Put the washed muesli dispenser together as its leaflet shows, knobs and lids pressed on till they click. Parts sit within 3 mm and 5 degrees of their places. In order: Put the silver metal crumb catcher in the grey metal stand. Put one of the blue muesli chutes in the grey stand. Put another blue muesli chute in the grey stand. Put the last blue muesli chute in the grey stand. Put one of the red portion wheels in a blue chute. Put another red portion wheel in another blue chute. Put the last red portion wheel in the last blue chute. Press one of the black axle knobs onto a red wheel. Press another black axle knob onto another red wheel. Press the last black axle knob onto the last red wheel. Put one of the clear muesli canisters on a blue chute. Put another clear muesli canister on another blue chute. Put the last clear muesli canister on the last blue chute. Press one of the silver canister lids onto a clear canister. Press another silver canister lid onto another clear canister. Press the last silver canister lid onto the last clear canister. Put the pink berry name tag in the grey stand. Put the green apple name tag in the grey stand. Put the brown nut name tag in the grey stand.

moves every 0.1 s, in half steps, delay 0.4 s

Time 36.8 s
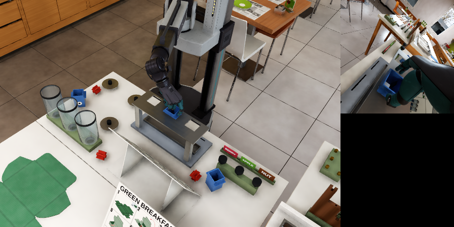C547 R518770508499600499578500437070t515506622i524590623m506590623r492529572l483531562e500721548

R498498500
hold
R498500500
hold
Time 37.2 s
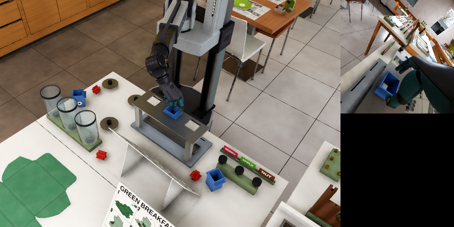C547 R518766508499600499578500437070t515505622i524590623m506590623r491531577l482532569e500717547

R494496501500504500500t500499500i500501500m500501500
R490490502500512500500
R483486507500522500500i500501500
R473488510500532500500
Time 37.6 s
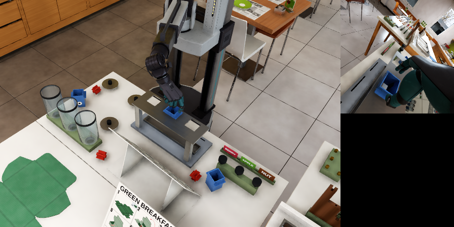C547 R518766508499600499578500437070t515505622i524590623m506590623r491532578l482532570e500717548

R466490514500538500500
R462490516500538500500
R458492517500538500500
R456496517500540500500
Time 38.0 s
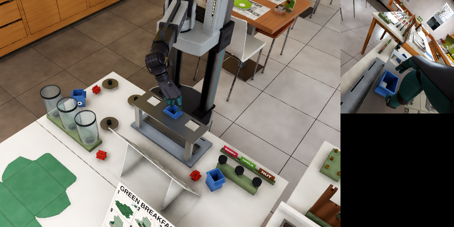C547 R516764509499600499570500429072t515504622i524591623m507591623r491532578l482532570e500716550

R456498517500540500500
R456500517500538500500
R454502517500538502500
R452502518500538502500
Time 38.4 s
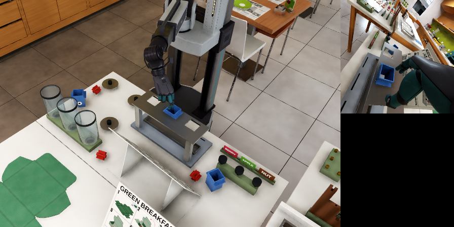C547 R509762512499600499550500414072t515504622i524591623m507591623r491532578l482532570e498714558

R452502518500538502500
R452504518500538500500
R452506518500540500500
R451508520500540502500
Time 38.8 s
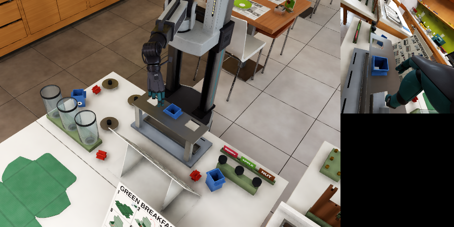C547 R499762516499600500520500402072t515504622i524591623m507591623r491532578l482532570e497715565

R451508520500538502500
R451508520500538502500
R451508520500538502500
R451510520500538502500
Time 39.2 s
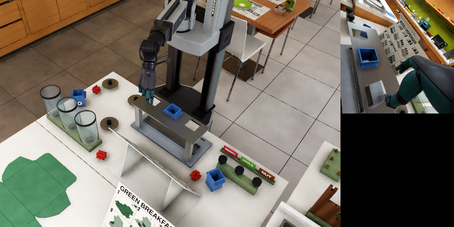C547 R489763520499600500491500400072t515504622i524591623m507591623r491532578l482532570e495715570

R449512520500538502500
R449512520500540500500
R449512520500540500500
R449512520500538502500
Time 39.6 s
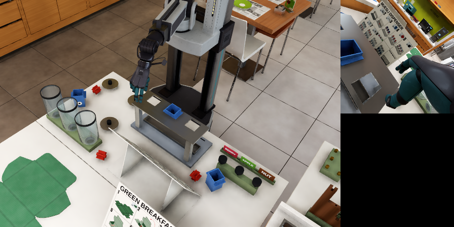C547 R480765523499600500467500405072t515504622i524591623m507591623r491532578l482532570e494717574

R449514520500538502500
R449514520502538502500
R449516520502540500500
R449514520500540500500
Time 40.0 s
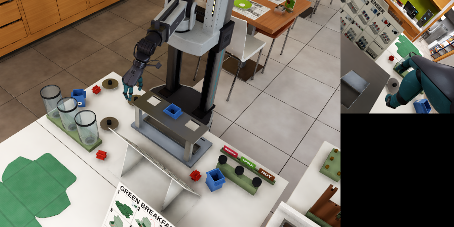C547 R468767528499600500439500421072t515504622i524591623m507591623r491532578l482532570e492719575

R458512517500530502500
R479506507502514502500
hold
hold
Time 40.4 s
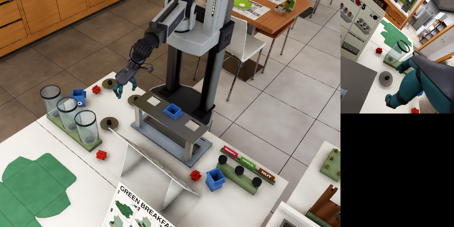C547 R458770532499600501419500441072t515504622i524591623m507591623r491532578l482532570e488721575

R498500500
hold
R486504504500508500500
R468510513498524500500
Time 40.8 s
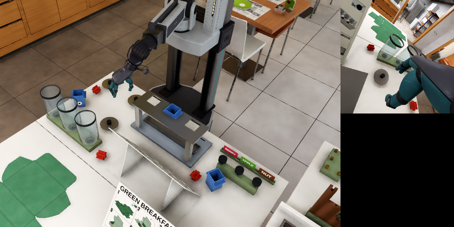C547 R454771534499600502414500450072t515504622i524591623m507591623r491532578l482532570e486722573

R452514518498536500500
R447514521500538500500
R447514521500538500500
R449514522500540500500
R449514522500540500500
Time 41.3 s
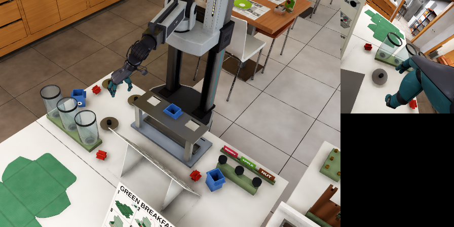C547 R452772535499600501410499456072t515504622i524591623m507591623r491532578l482532570e485723573

R449514520502538502500
R449514520502538502500
R451514520500538500500
R449514520500540500500
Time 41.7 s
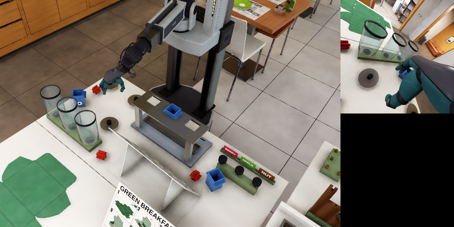C547 R441775539499600501401499483072t515504622i524591623m507591623r491532578l482532570e479726570

R448514518500540500500
R450514518500538500500
R451514520500538502500
R453512520500538502500
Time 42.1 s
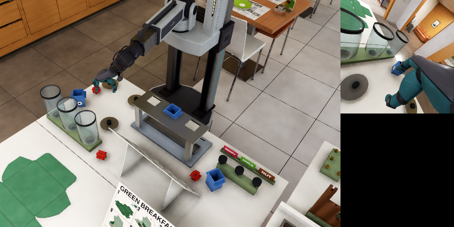C547 R431778544499600501401499511072t515504622i524591623m507591623r491532578l482532570e470728566

R452512518500538500500
R452514518500538500500
R453514520500538500500
R454514519500538500500
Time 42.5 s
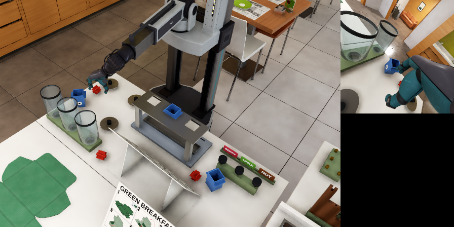C547 R422781547500600501407500536072t515504622i524591623m507591623r491532578l482532570e460731561

R453514520500538500500
R454514517500540500500
R456514517500540500500
R456516517500538500500
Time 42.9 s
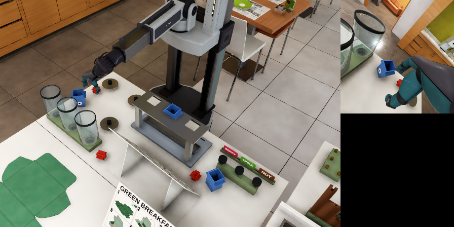C547 R411784552500600500423499563072t515504622i524591623m507591623r491532578l482532570e449733558

R456516517500538500500
R460518517500538500500
R462522516500538500500
R470522513500534500500
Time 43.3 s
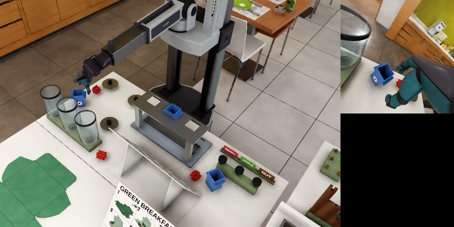C547 R401787556500600500444500583072t515504622i524591623m507591623r491532578l482532570e435736554

R479522507500528500500
R488516504500518500500
hold
hold
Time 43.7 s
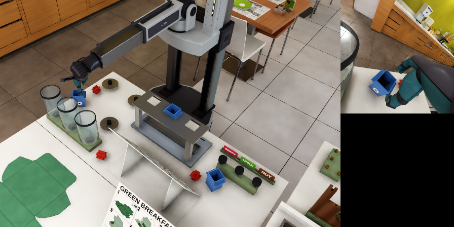C547 R393791559499600500469500595072t515504622i524591623m507591623r491532578l482532570e422739553

hold
hold
hold
R500500500
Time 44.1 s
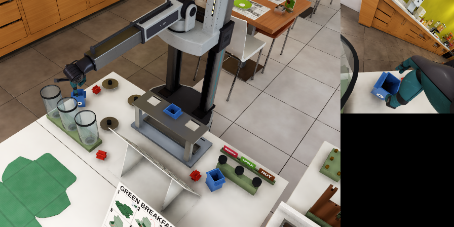C547 R390795560499600500483500599072t515504622i524591623m507591623r491532578l482532570e416742552

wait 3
R498514500t500504500i500497501m500497500
R498528500t500505500i500495501m500495500
R500534500t500505500
R500532500m500495500
R498520500t500502500m500495500
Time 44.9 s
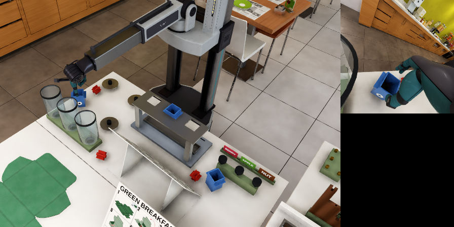C547 R390795560499600500483500599072t515504622i524591623m507591623r491532578l482532570e416742552

R498506500t500502500m500495500
Rt500502500i500504500m500495500
Rt500503500m500495500
Rt500503500m500499500
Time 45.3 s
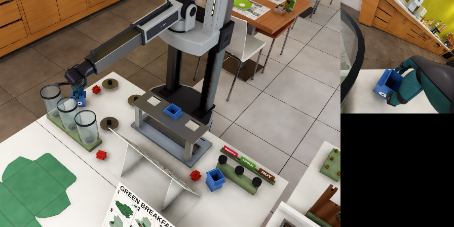C547 R390801560499600500483500598061t515510622i524586623m506584623r491532578l482532570e416748552

Rt500504499i500499500m500497499
Rt500512498i500494501m500493498r500499496l501499498
Rt501519496i499490501m500488497l501499496
Rt500519497r500499496l502499496
Rt500519497i499494500m499485497r500499496l502500496
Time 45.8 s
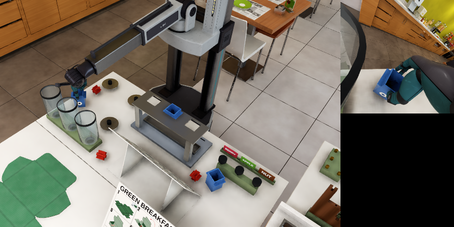C547 R390802560499600500483500598059t516511622i524590623m506580623r491532578l482532570e416748552

Ri500495500r500499496l502500496
Rt500519496r500499496l501499496
Rr500499496l500499496
Rr500499496l500499496
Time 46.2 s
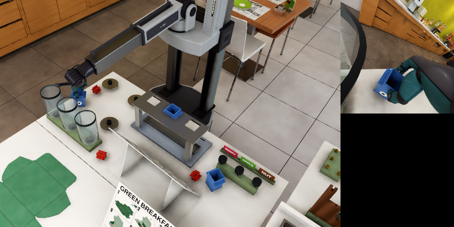C547 R390802560499600500483500599052t516515621i523583624m507580623r491531575l482531567e416748552

R500496500r500499496
R500478500r500499496l500501498
R502458500500496500500r500500496
R514442496500484500500
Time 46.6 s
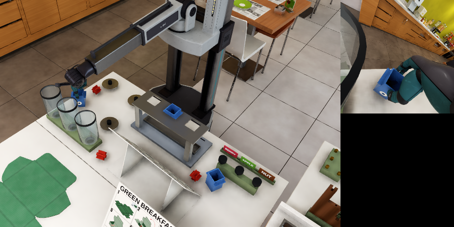C547 R390802560499600500483500599052t516515622i523582624m506580623r492529571l484530561e416748552

R531438491502472500500
R544440487502466500500t499519496r500500497
R552446484500464502500
R558452483500462502500
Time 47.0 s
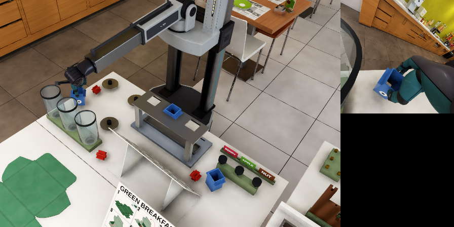C547 R390799560499600500483500598052t516515622i523582624m506580623r492528567l483531557e416744552

R558456483502462500500
R560458480502462500500
R562458480502462500500
R562460482502462500500
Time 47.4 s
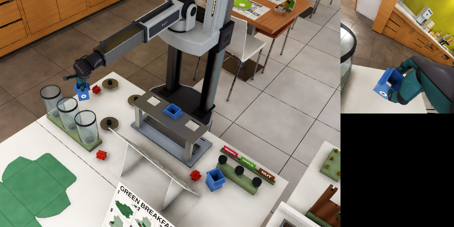C547 R399785558499600500460499592052t515515622i523582624m506580623r492528565l483531557e430734553

R564460480500462500500
R566460479500462500500
R564460480502462500500
R564460480502462502500
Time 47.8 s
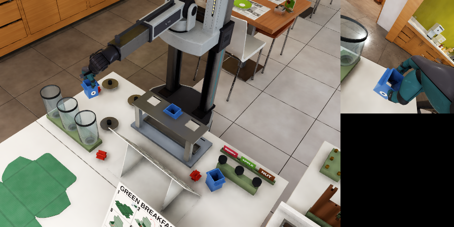C547 R412776554498600501436498577052t515515622i523582624m506580623r492528564l483531557e447726555

R565462477502462502500
R565464477500464500500
R566464479502462500500
R566466479502462500500
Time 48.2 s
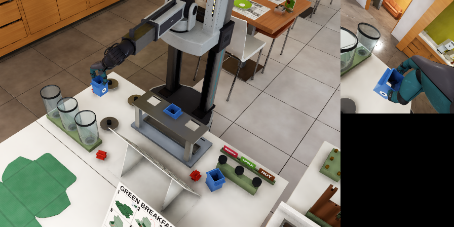C547 R426767549497600502417497556052t515515622i523582624m506580623r492528564l483531557e464719558

R566468479502462500500
R565470477500462500500
R565472477500462502500
R564476480502462502500
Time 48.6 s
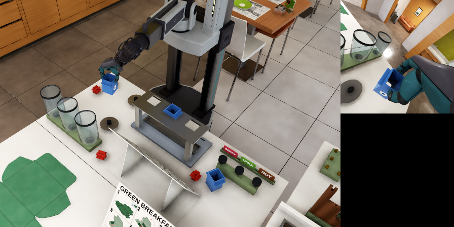C547 R440759545496600502405495531052t515515622i523582624m506580623r492528564l483531557e479713561

R566478479502462502500
R564482480502464502500
R564484480500464502500
R562488480500462502500
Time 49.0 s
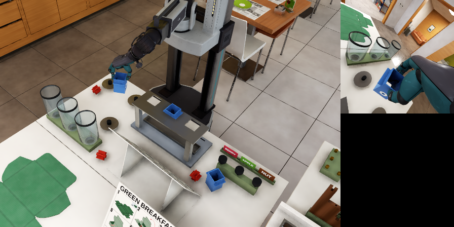C547 R454753540494600502400494503052t515515622i523582624m506580623r492528564l483531557e493708565

R562490480502462502500
R562494480502462502500
R560498480502462502500
R558504483500462502500
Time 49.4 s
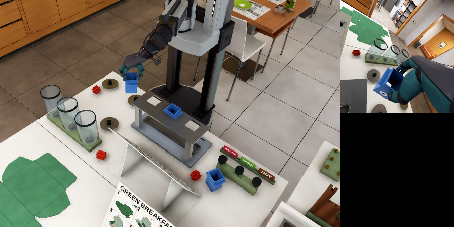C547 R468749536491600502403492476052t515515622i523582624m506580623r492528564l483531557e504706569

R556506483501462504500
R552510484503462504500
R546516485502464502500
R533520489500472502500
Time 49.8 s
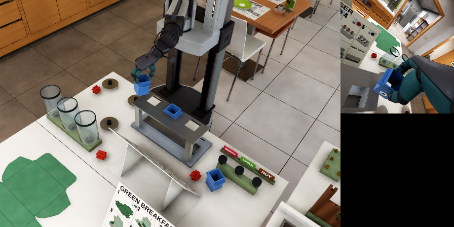C547 R482747531488599501414490450052t515515622i523582624m506580623r492528564l483531557e513705572

R515522494500482500500
R504516497500490500500
hold
hold
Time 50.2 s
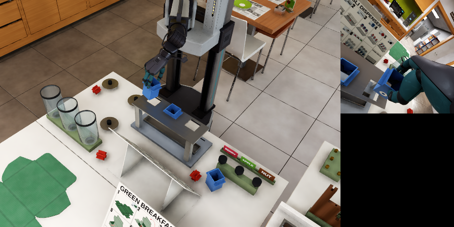C547 R494749528485599499431489428052t515515622i523582624m506580623r492528564l483531557e520707575

hold
hold
hold
R496500501
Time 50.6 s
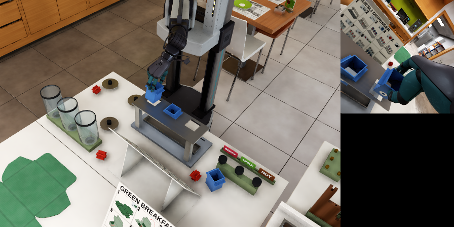C547 R496753527484599498438488422052t515515622i523582624m506580623r492528564l483531557e520710576

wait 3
R500508500502498500500
R502516500504496501500
R502516500
R502512498t499519496m501485496
R504506497500498500500
R505502495
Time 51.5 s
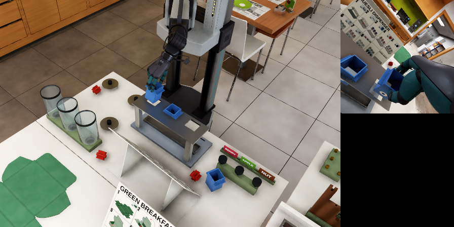C547 R496753527484599498438489422052t515515622i523582624m506580623r492528564l483531557e520711576

R504500499500500498500
R503500504501500496500
R497504505501500492500
R488506502500500490500
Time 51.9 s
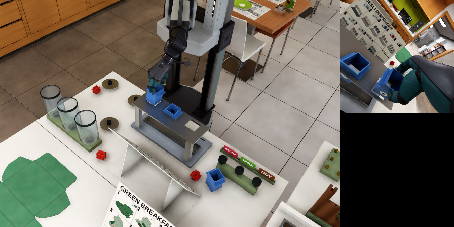C547 R497756527483599499439489421052t515515622i523582624m507580623r492528564l483531557e521713576

R486510500502500488500
R486510498502500489500
R490510500501500494500
hold
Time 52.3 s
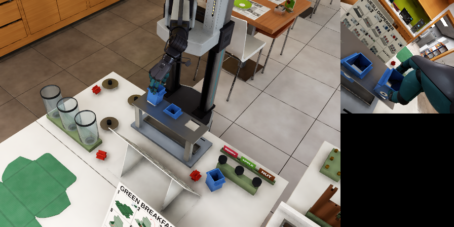C547 R498756527486599500440491421051t514515622i524582624m507581623r492528564l483531557e521713576

Rt500517497
hold
hold
R498500500
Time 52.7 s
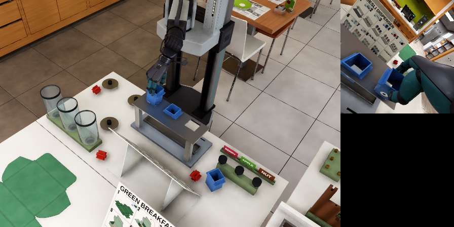C547 R497758526493600500439496421051t515516622i524583623m507581623r492528564l483531557e517712575

R500496498
R501496496
R501498496498502498500
hold
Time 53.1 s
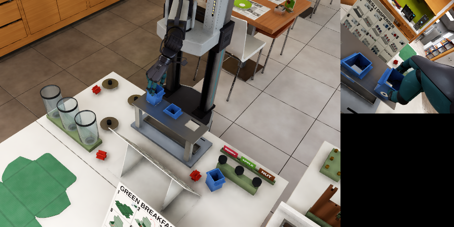C547 R497758527493600500439496421051t516516622i524583623m507581623r492528564l483531557e517712575

R498500500498500498500
R494502503497498496500
R490504504495500493500
R488508504494500491500
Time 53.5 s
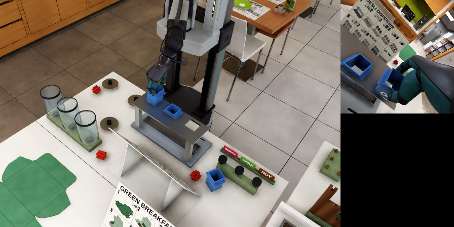C547 R497757526493600500439496421052t515515622i524582624m507581623r492528564l483531557e517712575

R490512504497500492500
R494510503
hold
hold
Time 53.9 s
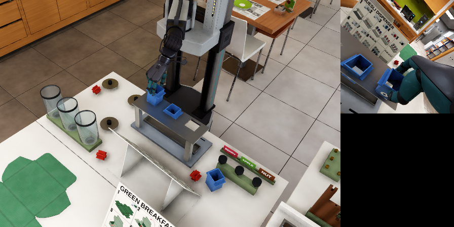C547 R497758526496600498439496421052t515515622i524582624m507581623r492528564l483531557e516712576

hold
R494512501499500494500
R490526502498500490500
R488542500499500492500t501519496m499485497
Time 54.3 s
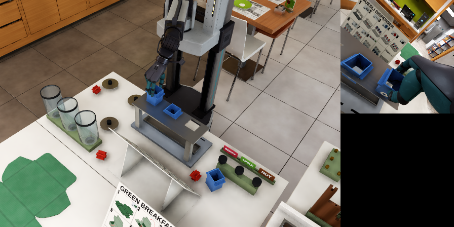C547 R496760527499600497438497421052t515515622i524582624m507581623r492528564l483531557e514714577

R492552499499500494500
R494550499
R496536499
R496518501500500498500
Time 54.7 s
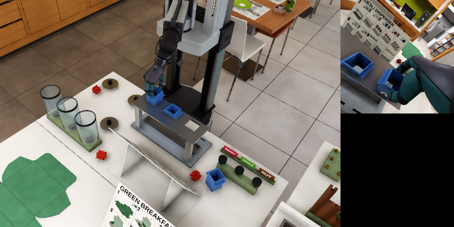C547 R495763527503600496438499421052t515515622i524582624m507581623r492528564l483531557e512716578

R496506501
hold
hold
Rt500510499i500498500m499492499r500500499
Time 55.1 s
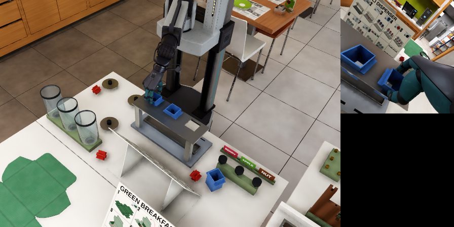C547 R495772527505600496438500421052t515515622i523582624m507580623r492528564l483531557e511723577

Rt500501500i499500500m500501500r499500500l499500500
R498500500t500499500i500501500r499500500l500500499
Rr500500499l501500500
Rt500499500i500501500m500501500r501500500l501500500
R498498498i500501500
R498496498t500495500i500505500m500505500r500500501l500500501
R498494500t500493500i500507499m500507500r499501505l500500506
R496486501r499501506l500500510
R496478501l500499508
